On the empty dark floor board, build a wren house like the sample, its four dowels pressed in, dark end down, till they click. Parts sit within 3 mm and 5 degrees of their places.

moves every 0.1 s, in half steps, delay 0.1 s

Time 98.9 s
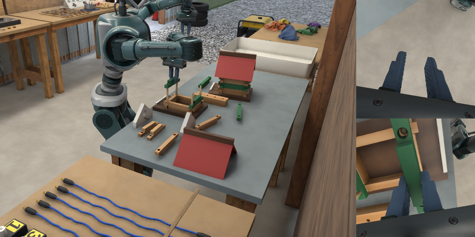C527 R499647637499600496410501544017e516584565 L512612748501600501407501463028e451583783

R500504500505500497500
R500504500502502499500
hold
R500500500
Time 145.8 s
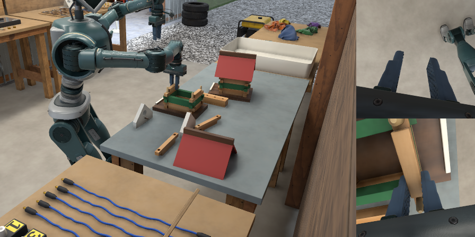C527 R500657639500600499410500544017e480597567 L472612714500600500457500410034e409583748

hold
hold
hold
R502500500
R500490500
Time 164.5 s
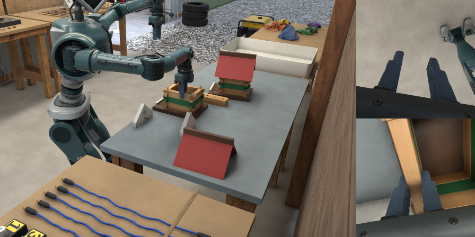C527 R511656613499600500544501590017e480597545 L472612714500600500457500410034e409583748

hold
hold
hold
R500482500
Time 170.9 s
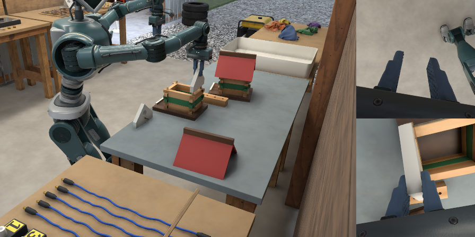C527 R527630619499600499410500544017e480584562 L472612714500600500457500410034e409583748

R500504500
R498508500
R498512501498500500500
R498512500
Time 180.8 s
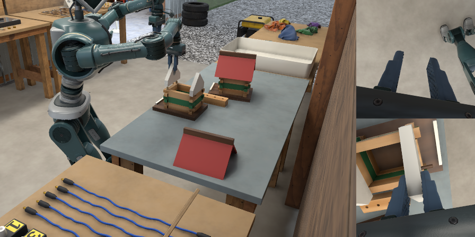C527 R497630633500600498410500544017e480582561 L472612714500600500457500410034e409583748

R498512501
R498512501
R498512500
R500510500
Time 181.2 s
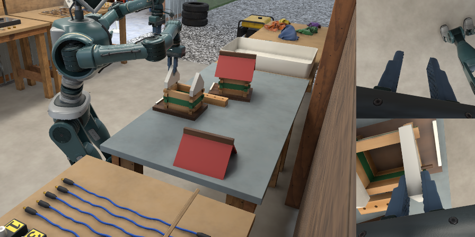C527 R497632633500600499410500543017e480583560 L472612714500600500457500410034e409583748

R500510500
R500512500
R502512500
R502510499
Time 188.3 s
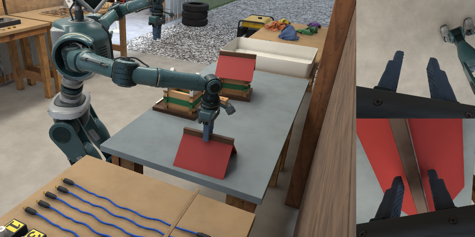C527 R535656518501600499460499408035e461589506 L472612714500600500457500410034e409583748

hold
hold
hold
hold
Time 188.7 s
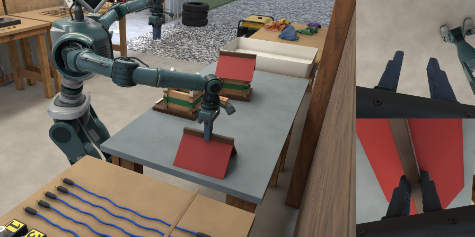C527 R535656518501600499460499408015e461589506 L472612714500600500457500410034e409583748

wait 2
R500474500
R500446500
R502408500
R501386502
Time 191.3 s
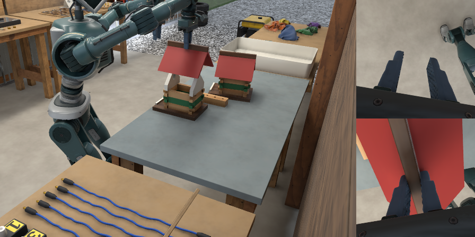C527 R512599622500600498457499410015e472558561 L472612715500600500457500410034e409583748

R495588521502502500500
R497564505
R499532498
hold
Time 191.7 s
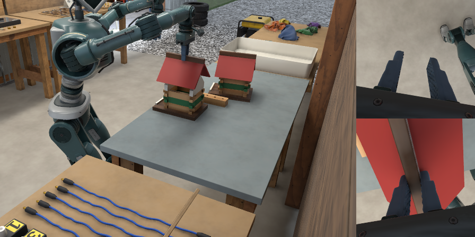C527 R511616627500600499456499410015e475564560 L472612714500600500457500410034e409583748

hold
hold
R502500500
R501504502
R500510502498498500500
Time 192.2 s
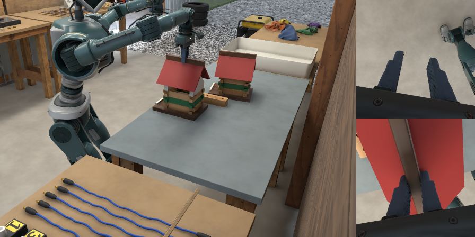C527 R511617627500600499456499410015e475565561 L472612714500600500457500410034e409583748

R500510502
R500510502
R500510502
R500510500
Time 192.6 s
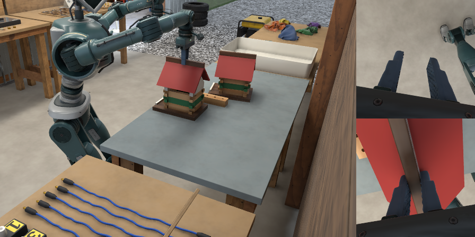C527 R511619627501600498457499410015e475566561 L472612714500600500457500410034e409583748

R500510500
R500510500
R498510500
R500508500
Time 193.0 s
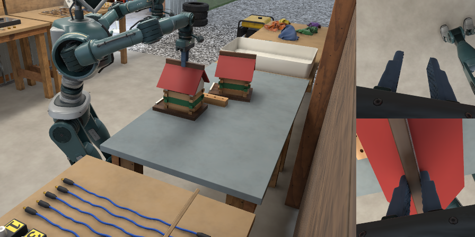C527 R511621627501600498457499410015e476566561 L472612714500600500457500410034e409583748

R500508500
R500510500500500498500
R500510500
R499508498
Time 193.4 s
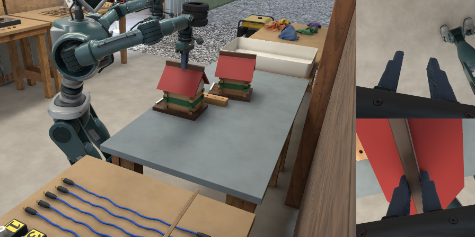C527 R511624627501600498456499410015e476568560 L472612714500600500457500410034e409583748

hold
R500502500
hold
hold
R500502500500500500520
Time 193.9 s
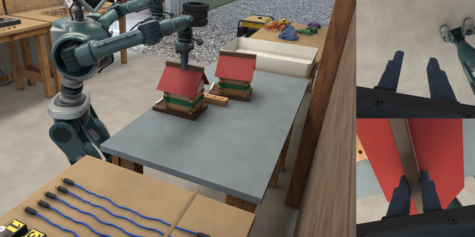C527 R511624627501600499456499410015e476568560 L472612714500600500457500410034e409583748

hold
hold
hold
hold
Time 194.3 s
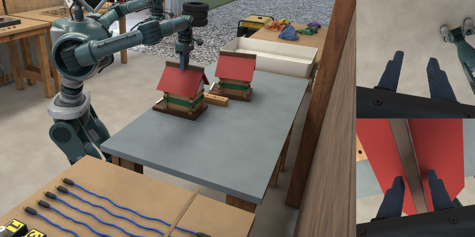C527 R511625627501600499456499410035e476568560 L472612714500600500457500410034e409583748

hold
R500488500
R500464500
R486442507
R460428519
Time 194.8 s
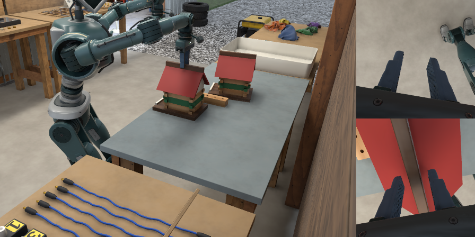C527 R510618627501600499456500410035e475565561 L472612714500600500457500410034e409583748

R446434525
R448452524e483466510
R465474516e488476507
R484490506
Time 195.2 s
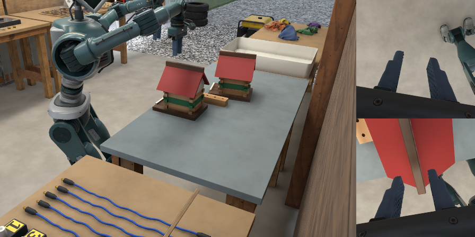C527 R500607632501600499456499410035e472558563 L472612714500600500457500410034e409583748

hold
hold
hold
hold
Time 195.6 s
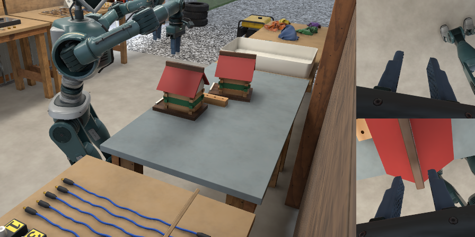C527 R500607632501600499456499410035e472558563 L472612714500600500457500410034e409583748

hold
hold
hold
hold
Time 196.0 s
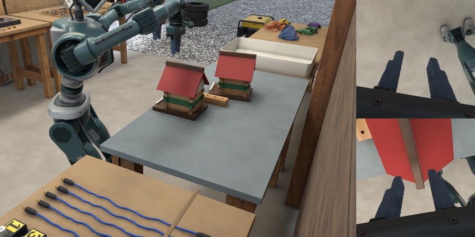C527 R500607632501600499456499410035e472558563 L472612714500600500457500410034e409583748

done
